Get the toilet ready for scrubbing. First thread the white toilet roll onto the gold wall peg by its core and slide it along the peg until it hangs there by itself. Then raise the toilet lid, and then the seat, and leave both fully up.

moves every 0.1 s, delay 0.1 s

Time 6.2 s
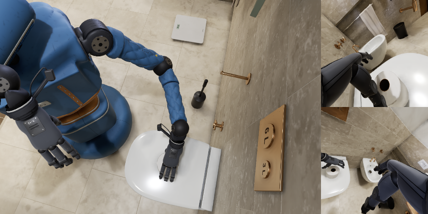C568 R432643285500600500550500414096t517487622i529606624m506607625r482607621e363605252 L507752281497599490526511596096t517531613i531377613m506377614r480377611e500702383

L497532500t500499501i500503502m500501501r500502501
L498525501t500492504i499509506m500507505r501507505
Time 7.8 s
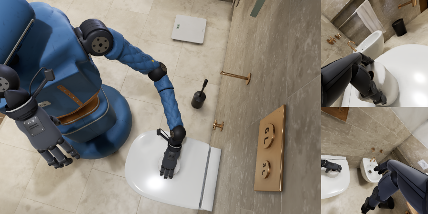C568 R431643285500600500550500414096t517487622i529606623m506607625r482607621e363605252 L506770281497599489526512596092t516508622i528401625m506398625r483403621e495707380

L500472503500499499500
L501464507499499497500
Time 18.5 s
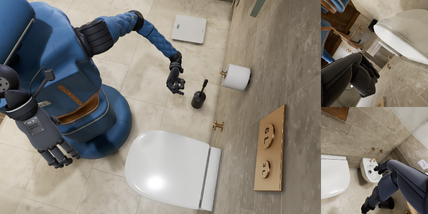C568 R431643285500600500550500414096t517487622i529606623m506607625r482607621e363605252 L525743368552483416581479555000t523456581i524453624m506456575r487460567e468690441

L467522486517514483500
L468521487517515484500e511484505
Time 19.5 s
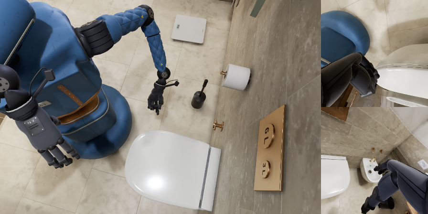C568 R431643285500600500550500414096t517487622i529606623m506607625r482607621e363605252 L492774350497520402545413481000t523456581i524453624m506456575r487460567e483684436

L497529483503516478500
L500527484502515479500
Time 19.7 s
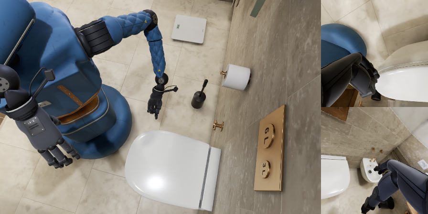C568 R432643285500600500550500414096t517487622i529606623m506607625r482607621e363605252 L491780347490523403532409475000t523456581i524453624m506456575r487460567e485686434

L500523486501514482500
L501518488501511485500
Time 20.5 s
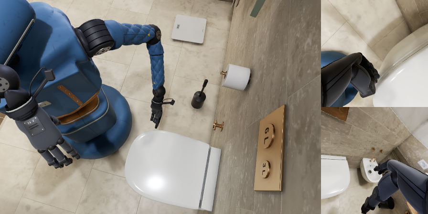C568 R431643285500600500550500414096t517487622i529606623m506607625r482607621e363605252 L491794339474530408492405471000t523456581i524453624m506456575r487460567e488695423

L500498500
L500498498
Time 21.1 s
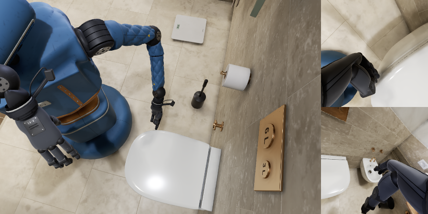C568 R431643285500600500550500414096t517487622i529606623m506607625r482607621e363605252 L491794337475530408492405471000t523456581i524453624m506456575r487460567e488696422

L499498495
L499498495
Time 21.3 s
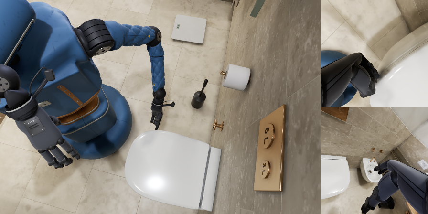C568 R432643285500600500550500414096t517487622i529606623m506607625r482607621e363605252 L491794335475531408492405470000t523456581i524453624m506456575r487460567e489696421

L500498494i500497501
L499498500500500500500
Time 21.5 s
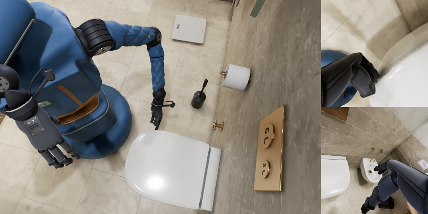C568 R432643285500600500550500414096t517487622i529606623m506607625r482607621e363605252 L491794335475532409492405469000t523456581i523453623m506456575r487460567e489696421

hold
Li500501500
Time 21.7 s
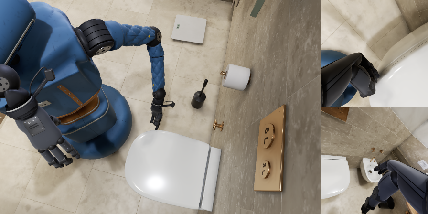C568 R432643285500600500550500414096t517487622i529606623m506607625r482607621e363605252 L491794335475532409492405469000t523456581i524451624m506456575r487460567e489696421

Li500499501
Li500500501
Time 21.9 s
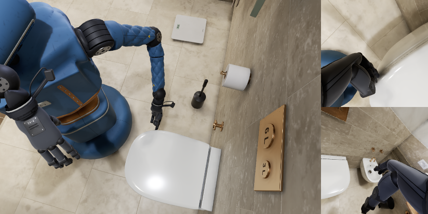C568 R431643285500600500550500414096t517487622i529606623m506607625r482607621e363605252 L491794335475532409492405469000t523456581i524451624m506456575r487460567e489696421

Li500501500
Li500503499
L500497500499500499500i500506498
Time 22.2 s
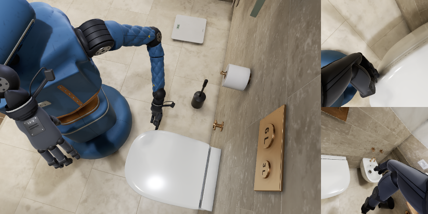C568 R431643285500600500550500414096t517487622i529606623m506607625r482607621e363605252 L491794335475532409492405469000t523456581i524450625m506456575r487460567e489696421

L500495499i500503499
L500492499498501500500i500503499
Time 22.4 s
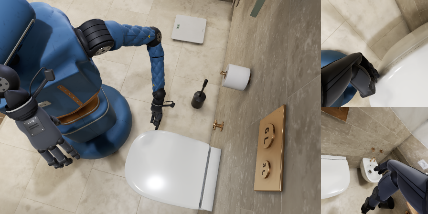C568 R431643285500600500550500414096t517487622i529606623m506607625r482607621e363605252 L491793335475531408492405470000t523456581i524452624m506456575r487460567e489696421

L500489499496500501500
L499489498493500502500
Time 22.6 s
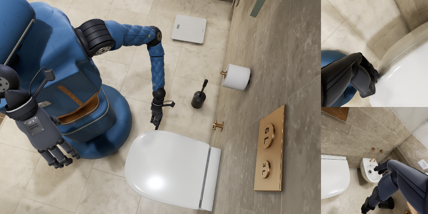C568 R432643285500600500550500414096t517487622i529606623m506607625r482607621e363605252 L491792335474530408492405471000t523456581i524452624m506456575r487460567e489695422

L499489498490500502500
L500485497487500503500i499507498
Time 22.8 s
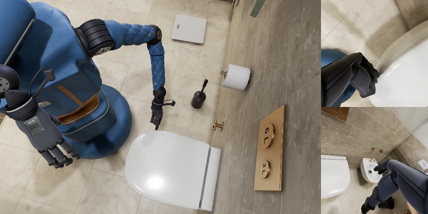C568 R432643285500600500550500414096t517487622i529606623m506607625r482607621e363605252 L491790335474526407493403475000t523456581i524449625m506456575r487460567e488695423

L501480496484500504500i499508497
L502476494481500504500
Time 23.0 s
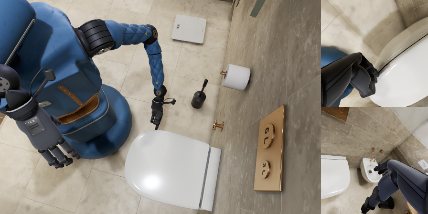C568 R432643285500600500550500414096t517487622i529606623m506607625r482607621e363605252 L491788335474517405496401483000t523456581i524446626m506456575r487460567e482698426

L504470491480500504500i499513495
L506465488480498504500i499514495
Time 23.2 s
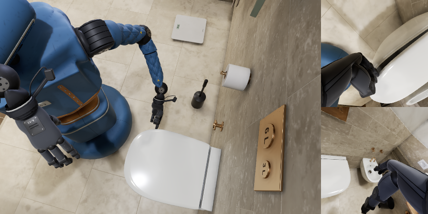C568 R431643285500600500550500414096t517487622i529606623m506607625r482607621e363605252 L492784335473504404500400496000t523456581i524446626m506456575r487460567e474702428

L508461484483493503500i499514495
L509458482487488501500
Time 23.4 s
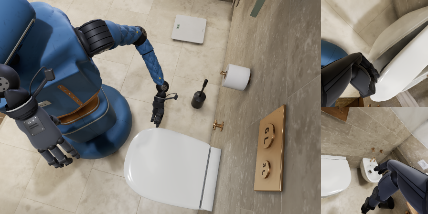C568 R432643285500600500550500414096t517487622i529606623m506607625r482607621e363605252 L493777335475490404503400509000t523456581i523454623m506456575r487460567e469704429

L511455480492486500500i500503499
L513453479496486500500i500502499
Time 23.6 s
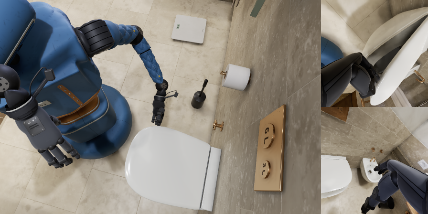C568 R432643285500600500550500414096t517487622i529606623m506607625r482607621e363605252 L495769333484482403503402518000t523457581i523461620m506456575r487460567e465704431

L516453481498486500500i500498501
L520456487500485500500i500502499
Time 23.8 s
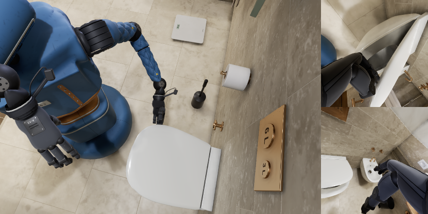C568 R431643285500600500550500414096t517487622i529606623m506607625r482607621e363605252 L499759329494479402501402521000t523458581i523456622m506456575r487460567e464701434

L523457489500485500500i500502499
L526459488499485500500i500502499
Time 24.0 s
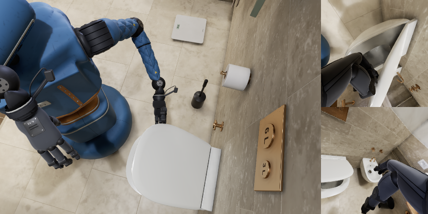C568 R431643284500600500550500414096t517487622i529606623m506607625r482607621e363605252 L503750326505479402499402521000t523458581i523456623m506456575r487460567e468696437

L529461488499485500500i500501499
L531462488499485500500
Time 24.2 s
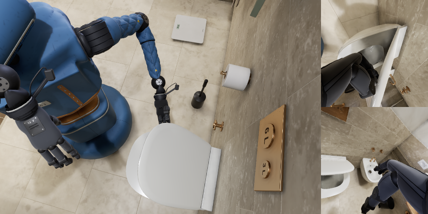C568 R432643285500600500550500414096t517487622i529606623m506607625r482607621e363605252 L509742324516479404497402521000t523458581i523455623m506456575r487460567e475690438

L533464487500485500500i500501500e548467483
L535467486502485500500i500501500e547467477
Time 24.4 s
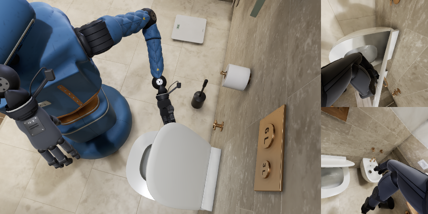C568 R432643285500600500550500414096t517487622i529606624m506607625r482607621e363605252 L516735322527479406495402520000t523458581i523455623m506456575r487460567e485683436

L537470486503484501500i500501500
L539472486503484501500i500501500
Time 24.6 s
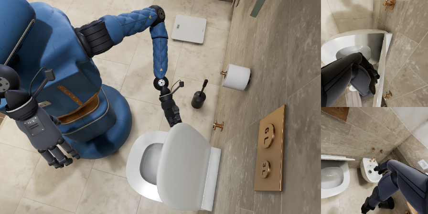C568 R432643285500600500550500414096t517487622i529606623m506607625r482607621e363605252 L524729319537481409493402518000t523457581i523454623m506456575r487460567e495675432

L541475486503485501500
L542478486503485502500i500501500e522489473
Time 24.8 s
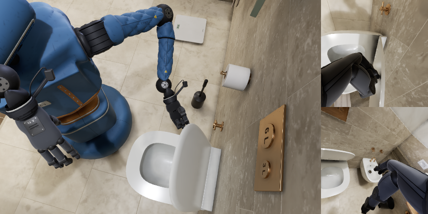C568 R431643285500600500550500414096t517487622i529606623m506607625r482607621e363605252 L533723316548484414492401514000t523457581i523453624m506456575r487460567e503669426

L543481487502485502500e510509480
L542485488502485502500e504522481
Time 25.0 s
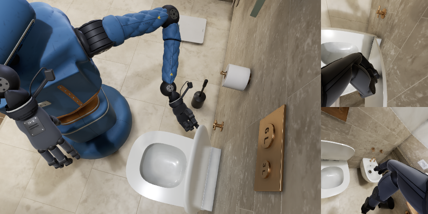C568 R432643285500600500550500414096t517487622i529606623m506607625r482607621e363605252 L542720313558487420492401511000t523456581i523453624m506456575r487460567e508666420

L540489488503486502500e503525478
L537492488503488502500
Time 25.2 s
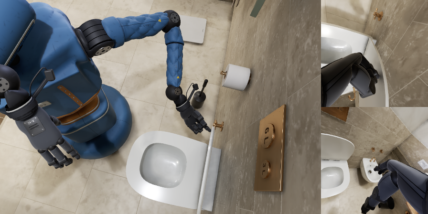C568 R431643285500600500550500414096t517487622i529606623m506607625r482607621e363605252 L552717311567489426493401509000t523456581i523453624m506456575r487460567e509670416

L532495489501493502500
L528497491500497501500
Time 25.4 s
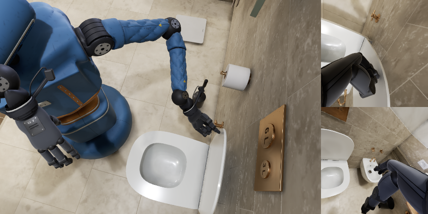C568 R432643285500600500550500414096t517487622i529606623m506607625r482607621e363605252 L563715307574492434494400506000t523457581i523454624m506456575r487460567e510677409

L522497494
L515498496
